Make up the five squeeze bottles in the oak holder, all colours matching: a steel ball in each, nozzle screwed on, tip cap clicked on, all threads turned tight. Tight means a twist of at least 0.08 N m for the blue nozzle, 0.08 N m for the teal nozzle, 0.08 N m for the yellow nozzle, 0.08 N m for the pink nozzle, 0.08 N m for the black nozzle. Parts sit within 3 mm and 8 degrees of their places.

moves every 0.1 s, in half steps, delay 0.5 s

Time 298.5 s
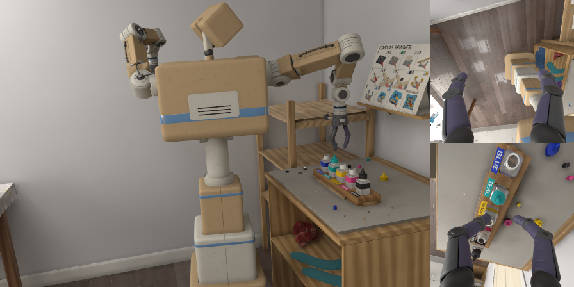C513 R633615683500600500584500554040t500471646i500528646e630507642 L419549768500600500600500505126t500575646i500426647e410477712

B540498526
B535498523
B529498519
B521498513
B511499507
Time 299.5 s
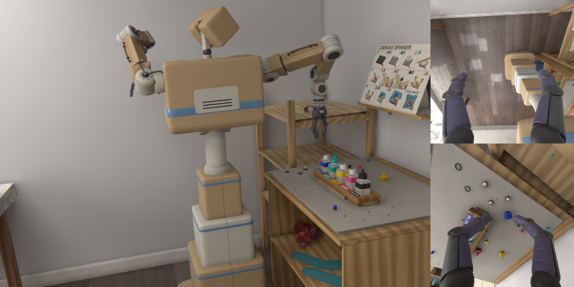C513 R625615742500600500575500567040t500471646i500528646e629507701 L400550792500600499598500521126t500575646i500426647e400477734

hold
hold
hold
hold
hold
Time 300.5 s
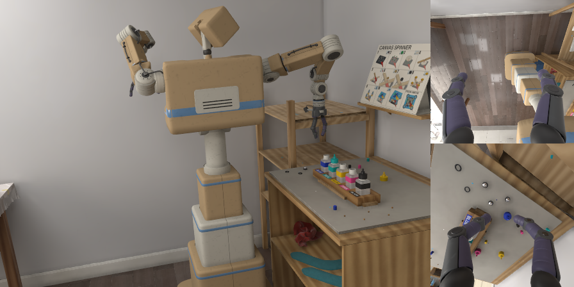C513 R625615742500600500574500567040t500471646i500528646e629507702 L400549791500600500598500521126t500575646i500426647e400477734

R597538508501456482500t500505500
R601540513498444476500t500504500i500495500
R604542517497438473500i500497499
R601542517496438472500t500507498i500490497
R601544517492440470500t500502499i500497499
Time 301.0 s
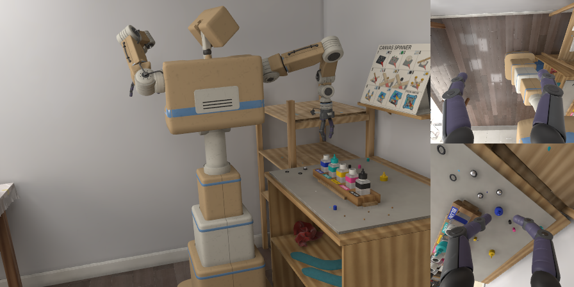C513 R638620743503600501568497573036t500474646i500527646e630508704 L400549792500600500598500521126t500575646i500426647e400477734

R597548520489442471500t500507498i500490498
R595552520488446472500t500497501i500503502
R583550516491456476500
R571546513492466482500
R548536509495482488500
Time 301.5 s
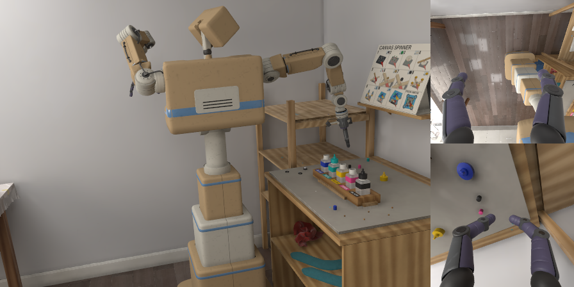C513 R665631747523597504522491597021t500481645i500518645e632516715 L400549792500600500598500521126t500575646i500426647e400477734

R528524507
R511512502
hold
hold
hold
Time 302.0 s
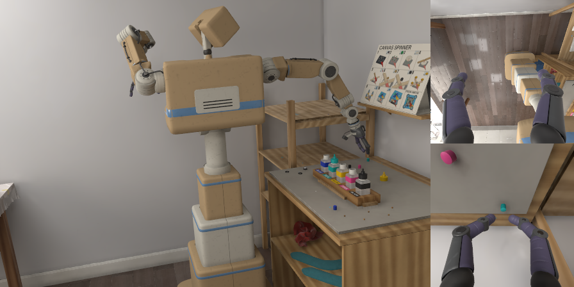C513 R688645752539592508480500598024t500479646i500519646e631532731 L400549792500600500598500521126t500575646i500426647e400477734

hold
hold
hold
hold
R498510499
R500526500
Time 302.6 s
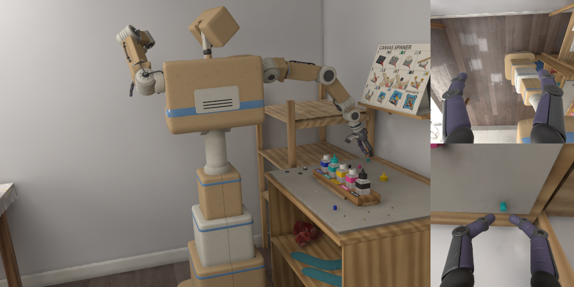C513 R691648753540591508480500598024t500479646i500520646e630539735 L400549792500600500598500521126t500575646i500426647e400477734

R500532500
R498524499t500504500i500495500
R497514498
Rt500504500
R497498498500498500500t500504500i500495500
Rt500504500i500495500
Rt500504500i500495500
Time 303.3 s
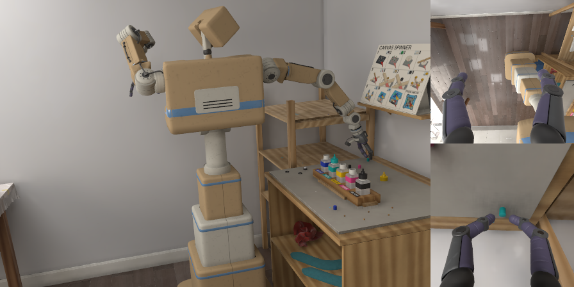C513 R691652753540591508480500598024t500479646i500520646e628545737 L400549792500600500598500521126t500575646i500426647e400477734

R499494497t500504500i500495500
R498476496t500502499i500496498
R492454493t500505498i500490496
R479430488500502500500t500506497i500489495
R465414480500504500500t500505498i500492497
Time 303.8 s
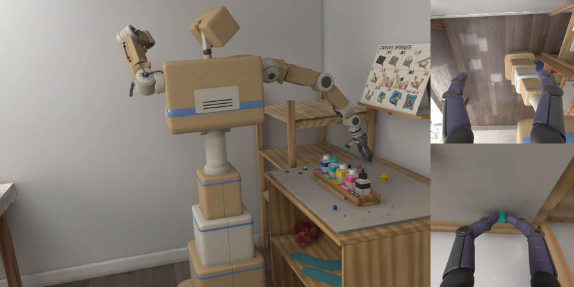C513 R691655753540591508479500598012t500485646i500514647e627547737 L400549792500600500598500521126t500575646i500426647e400477734

R447408467500506500500t500504498i500494497
R435408457499508502500i500493497
R427418443499510502500t500506498i500491496e496410431
R427430430500512500500i500490496
R431440420500512500500t500508497i500489495
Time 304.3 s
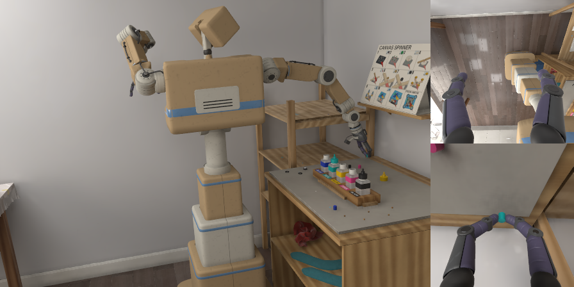C513 R689647752540591508480500598009t500486646i500512646e630536733 L400549792500600500598500521126t500575646i500426647e400477734

R435448413501512503500t500509496i500487494
R437456405501512503500
R441460403500510500500
R450470415500506500500
R458476429t500507498i500489496
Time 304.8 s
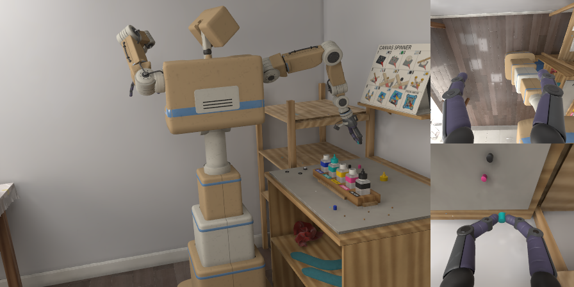C513 R673625740541591505487500599008t500486646i500512646e631511714 L400549792500600500598500521126t500575646i500426647e400477734

R468484451t500506498i500490496
R480492467t500503499i500495498
R489498482499502502500
hold
R498498496
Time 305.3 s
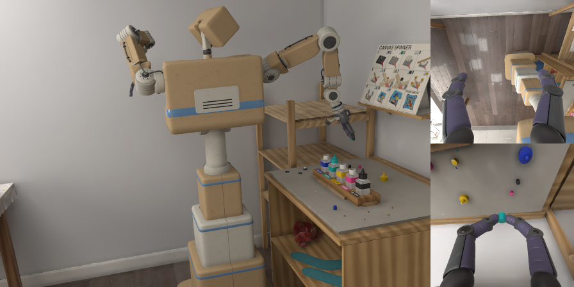C513 R657615717541591502496500600008t500487645i500511646e624496699 L400549791500600500598500521126t500575646i500426647e400477734

hold
hold
hold
hold
B498501496
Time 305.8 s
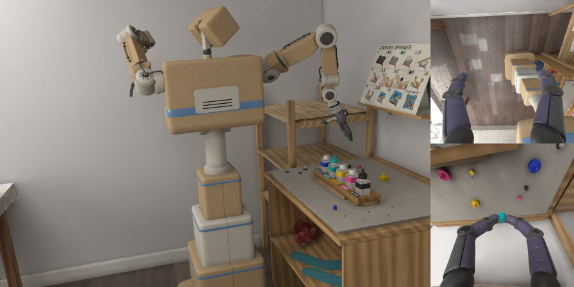C513 R653613710540591501497500600009t500486646i500512646e622493695 L400549792500600500598500521126t500575646i500426647e401477735

B491503484
B481506467
B472509451
B465513439
B462514433
B462513434
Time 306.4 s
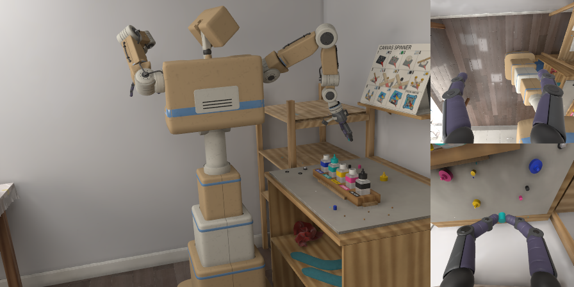C513 R652613708540592500498500600009t500486646i500512646e622493694 L401550792500600499598500520126t500575646i500426647e401477735

B464512438
B470511448
B480508464
B489504481
hold
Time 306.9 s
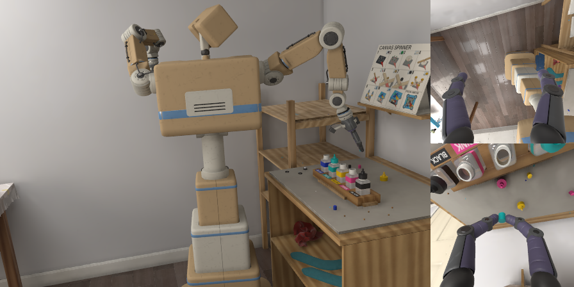C513 R649613658540592493518500598009t500486646i500512646e616493655 L419549790500600500600500500126t500575646i500426647e406477735

hold
hold
hold
hold
hold
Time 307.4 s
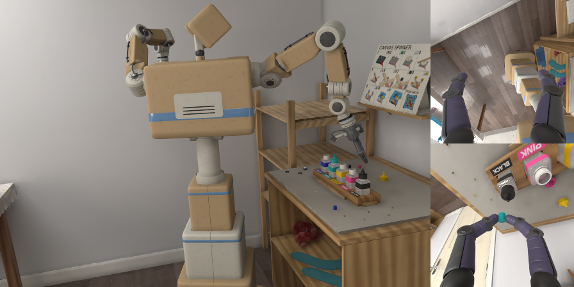C513 R640613624538591488531500595009t500486646i500512646e606493621 L431549787500600500599500487126t500575646i500426647e412477735

hold
hold
hold
hold
R490492512
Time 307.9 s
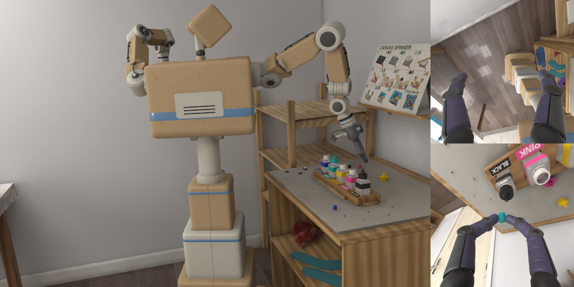C513 R640613625538592487531500595009t500486646i500512646e606493622 L431549788500600500599500487126t500575646i500426647e412477734

R479488529500496500500
R466492551500476500500
R458498565500452500500
R457504567500434500500
R462506562502426498500t500505498i500494498
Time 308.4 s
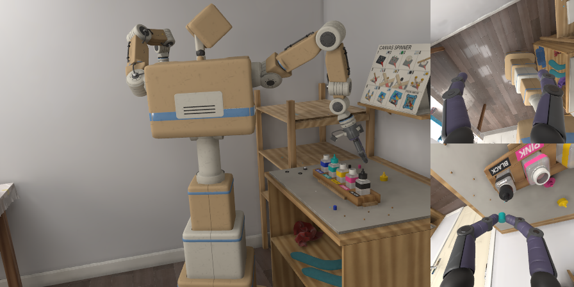C513 R640613626538592487531500595009t500486646i500512646e606493622 L431549788500600500599500487126t500575646i500426647e412477735

R469508559502424498500t500506498i500492498e492520476
R475508558500424500500i500491497
R481508558500424500500t500505498i500492497
R485508558502424500500t500503499i500494498
R487506559502422500500
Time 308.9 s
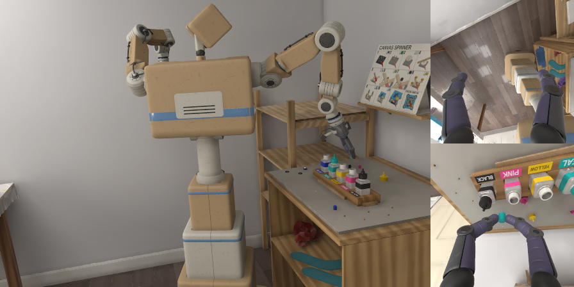C513 R631613641540592502494501600009t500487646i500512646e605494620 L431550788500600500599500487126t500575646i500426647e412477735

R491506559500424500500
R497506562500424498500
R502506565500426500500
R507504572500428500500
R507504570500436500500
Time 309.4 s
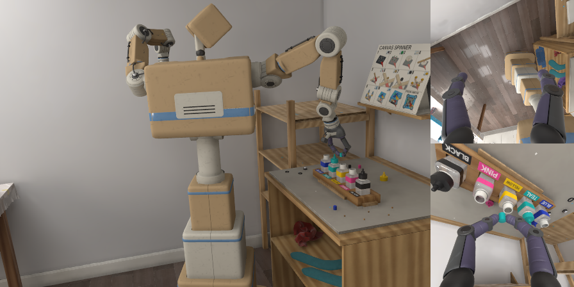C513 R626616658530591528432500574009t500487646i500512647e605499617 L431549788500600500599500487126t500575646i500426647e412477735

R508504556502454500500
R505504538502474500500
R503502519
R501500506500498498500
hold
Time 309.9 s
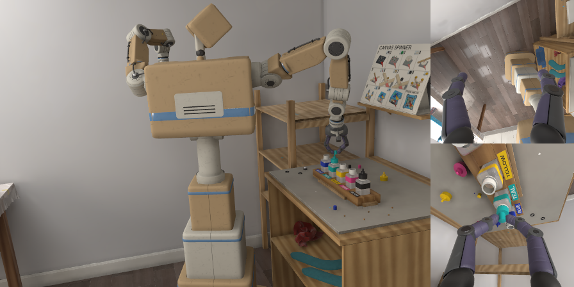C513 R626618677506591540401500515009t500487646i500512647e614501626 L431549788500600500599500487126t500575646i500426647e412477735

hold
R498498500500500500500
hold
hold
hold
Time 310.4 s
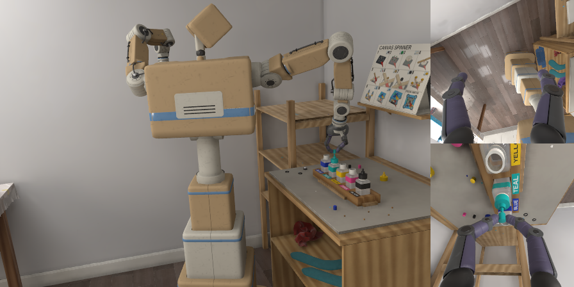C513 R627619684499591541400500497009t500487646i500512647e618504632 L431549788500600500599500487126t500575646i500426647e411477734

hold
R496496497
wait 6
R498498498
R500500498
R498500500
R498502500
R498506498
R498508498
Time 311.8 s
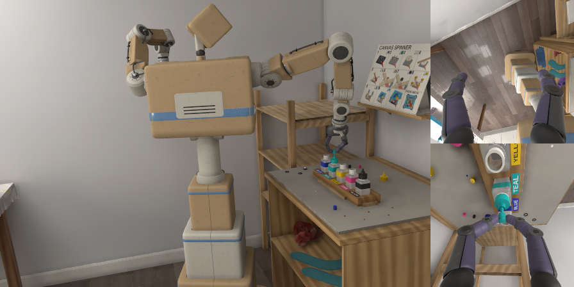C513 R627620684499591541400500497009t500487646i500512647e618505632 L431549788500600500599500487126t500575646i500426647e412477734

R496508497
R496508497
hold
hold
hold
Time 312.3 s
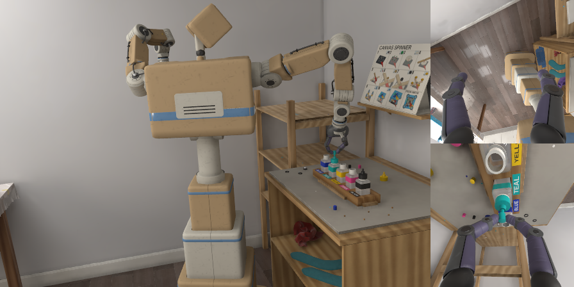C513 R628621684499591541400500497009t500487646i500512647e619506633 L431549788500600500599500487126t500575646i500426647e412477734

Rt500502499i500497499
R498494498t500499500i500499500
Rt500498500i500502500
R498494500498500500500t500496500i500504500
R498488502484500499500i500504500
R497480504470500499500t500504500i500494500
R497476504464500499500t500504500i500494500
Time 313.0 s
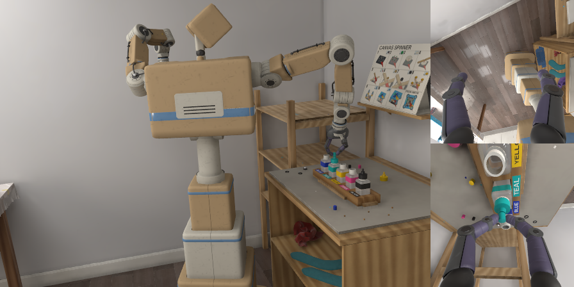C513 R627623684499591541400500497009t500487646i500512647e620507633 L431549788500600500599500487126t500575646i500426647e412477734

R497478504462500499500t500504500
R499486504460500499500t500505500i500494499
R499494504464500497500i500494499
R498500502476500498500t500504500i500495500
R498504498t500505500
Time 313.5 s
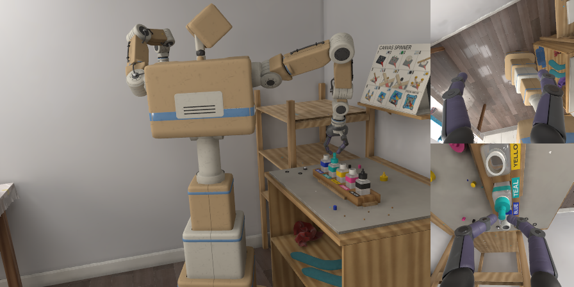C513 R628621684499595531400500497015t500483646i500515647e620505635 L431549788500600500599500487126t500575646i500426647e412477734

R496508497
R496512497t500513494i500481490
R498518498t500509496i500487494
R500520498t500510495i500486494
R502522498t500523486i500469480
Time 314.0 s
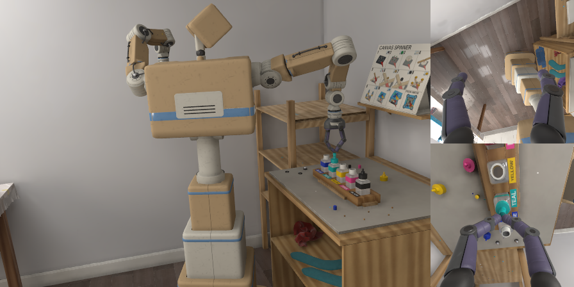C513 R628619685500600501400500497000t500491646i500506646e624509645 L431549788500600500599500487126t500575646i500426647e412477734

R503524496t500534475i500457463
Rt500535475i500456463
R501520496i500457464
R499510496
R499498496t500533477i500458466
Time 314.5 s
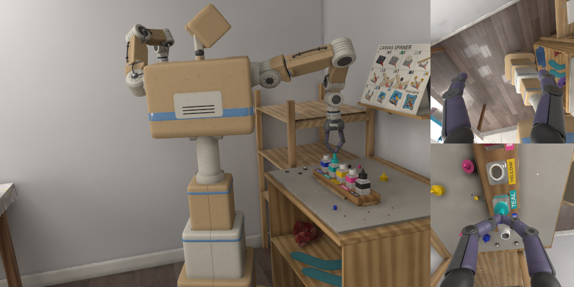C513 R627620685501600500400501497000t500492646i500503644e625511647 L430549788500600500599500487126t500575646i500426647e412477734

R500494498t500524484i500468478
R500492498t500505496i500493496
R496488497t500490500i500513502
R494486499t500489501i500515503
R496490499i500514503
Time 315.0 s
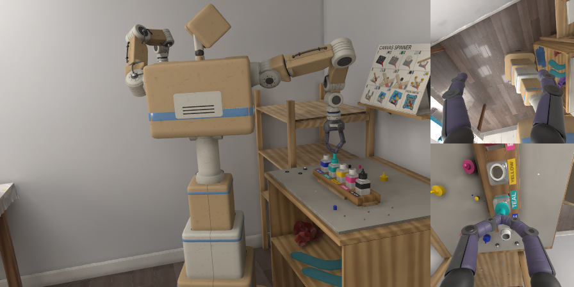C513 R627620685501600500400501497000t500493645i500502643e625511647 L430550788500600500599500487126t500575646i500426647e412477735

hold
hold
hold
hold
R496496497
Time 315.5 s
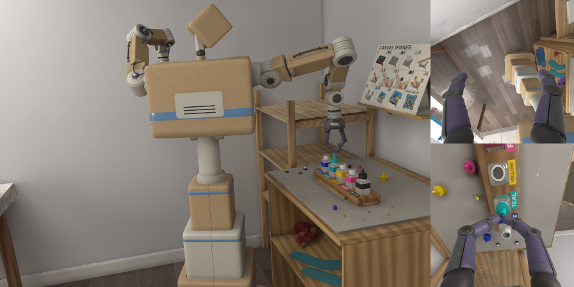C513 R628619685500600500400500497007t500486645i500509645e624509646 L431549788500600500599500487126t500575646i500426647e411477734

R496498497
R496506497
R498514498
R498518498
R498518498t500505500i500495500
R498510498
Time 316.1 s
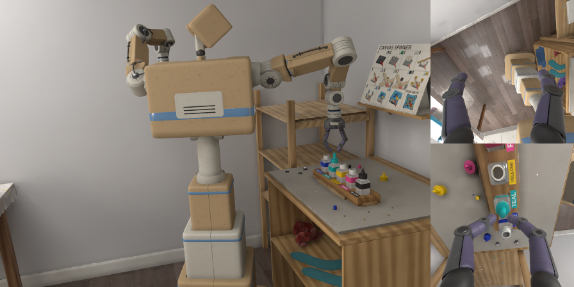C513 R628618685500600500400500497019t500481646i500517647e624509646 L431549788500600500599500487126t500575646i500426647e411477734

R496504497t500505500i500495500
Rt500505500i500495500
Rt500502500i500497499
Rt500505498i500491497
Rt500508496i500486494
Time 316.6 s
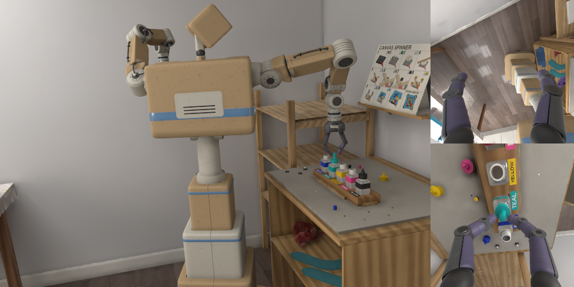C513 R628622685500600500400500497018t500482646i500517647e625512647 L431549788500600500599500487126t500575646i500426647e411477734

R498494498t500509495i500485493
R498490498t500510496i500484493
R498490498
Ri500486494
Rt500510496
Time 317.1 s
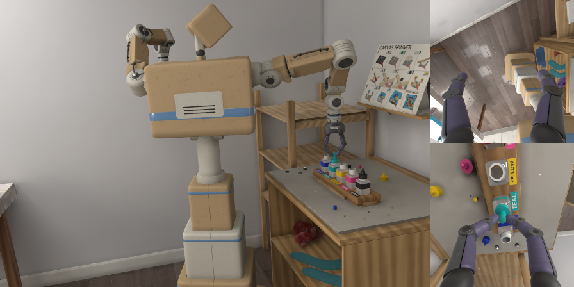C513 R628623685500600500400500497010t500487647i500513647e625512648 L431549788500600500599500487126t500575646i500426647e411477734

hold
hold
R496500499t500505498i500492497
R496504499t500500501i500499500
R498504498t500498500i500502500
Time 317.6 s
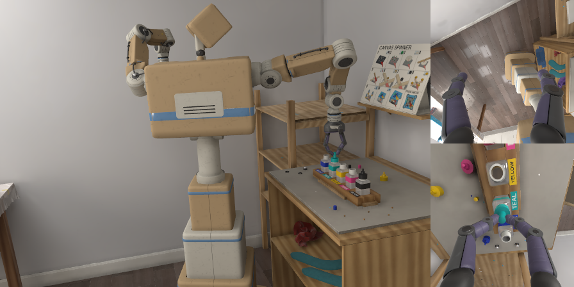C513 R628622685500600500400500497008t500487646i500511646e625512647 L431549788500600500599500487126t500575646i500426647e411477734

Rt500496500i500504500
Rt500494499i500507499
R498494502t500494500i500507500
R495486515t500497500i500504500
R492480535500498500500
R486486565500488500500
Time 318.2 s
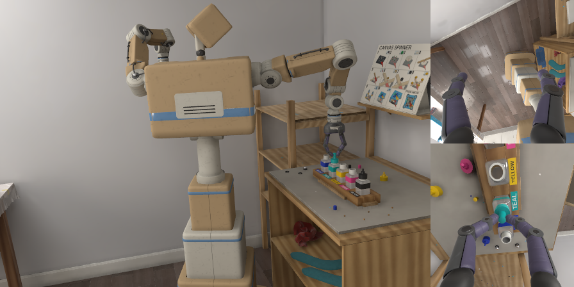C513 R628623685500600500400500497011t500486646i500513647e625512648 L431549788500600500599500487126t500575646i500426647e411477734

R482502590500478500500t500498500i500502500
R478520608500466500500
R478536610500458500500
R478554608500454500500e488608597
R480568600500454498500e476594599
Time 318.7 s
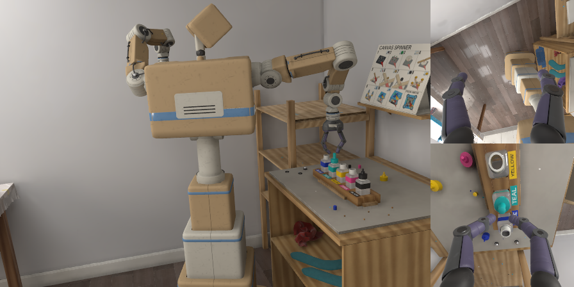C513 R627621690500600500400500495023t500480646i500519646e626514649 L431549788500600500599500487126t500575646i500426647e411477734

R488572579503462496500e471574582
R490576557502472498500e468564565
R496562536502484498500
R499544516
R502520502
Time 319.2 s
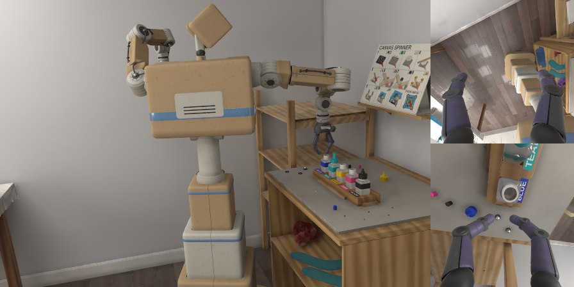C513 R622631718499600500408499462026t500478646i500521646e627539667 L431549788500600500599500487126t500575646i500426647e411477734

R500506498
hold
R498496498500500498500
R498496498
hold
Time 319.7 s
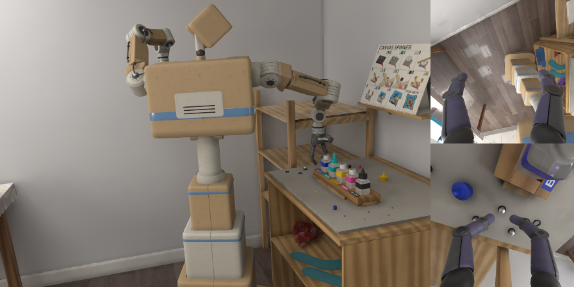C513 R620647730499600500416499446027t500478646i500521646e621553682 L431549788500600500599500487126t500575646i500426647e411477734

hold
hold
hold
hold
R496512497
R494528499
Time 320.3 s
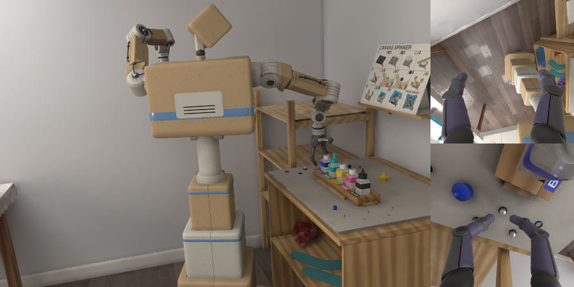C513 R621647730500600500416500446027t500478646i500521646e620553682 L431549788500600500599500487126t500575646i500426647e411477734

R494530499
R498524500t500505500i500495500
R498514498
R498506498t500505500
Rt500505500i500495500
Rt500505500i500495500
Rt500505500i500495500
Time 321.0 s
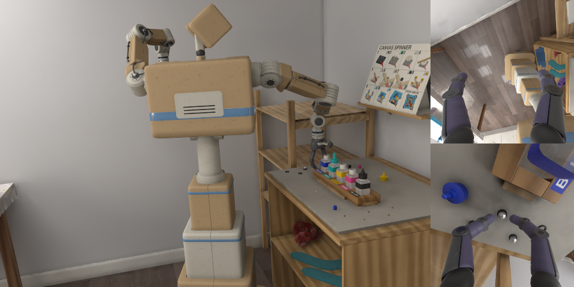C513 R620653730500600500416500446026t500478646i500521646e619556683 L431549788500600500599500487126t500575646i500426647e411477734

R497492495t500502499i500497499
R499476492t500504498i500493497
R501456486t500507496i500488494
R501432474500502500500t500509496i500487494
R502414456
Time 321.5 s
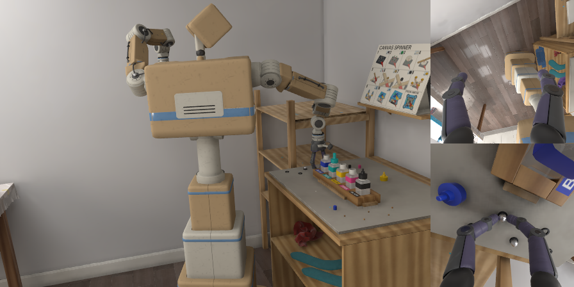C513 R620655730500600500416500446013t500485646i500515647e618557684 L431549788500600500599500487126t500575646i500426647e411477734

R504408436i500488496
R504410423
R505424420
R506442424
R505470442
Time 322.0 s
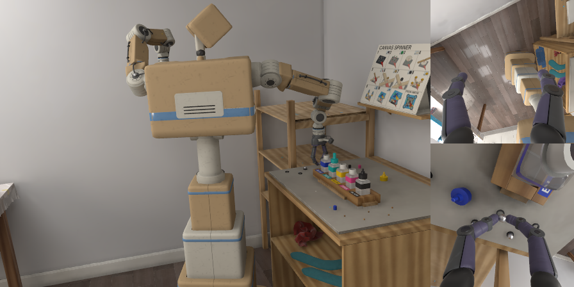C513 R621644726500600500415500447011t500486646i500514646e622552679 L431549788500600500599500487126t500575646i500426647e411477734

R505492462
R504500480
hold
hold
R496496497
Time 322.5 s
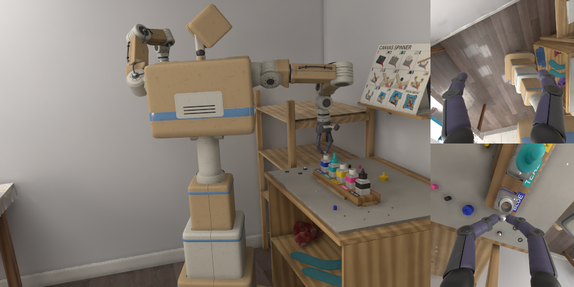C513 R623626707501600500415501447011t500486646i500514646e628533662 L431549788500600500599500487126t500575646i500426647e411477734

hold
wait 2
R498498498
R498500498
R498500498
R498500498
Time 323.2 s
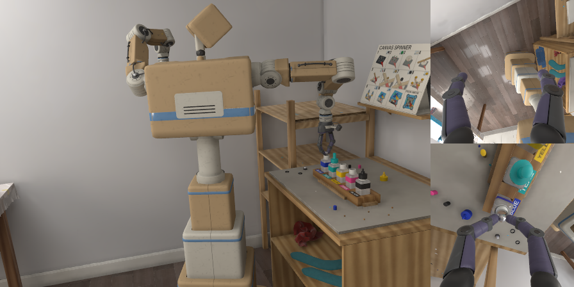C513 R623626704500600500415500447011t500486646i500514646e628529658 L431549788500600500599500487126t500575646i500426647e411477734

hold
hold
hold
Rt500504499i500494498
R498494500t500499500i500499500
Rt500498500i500502500
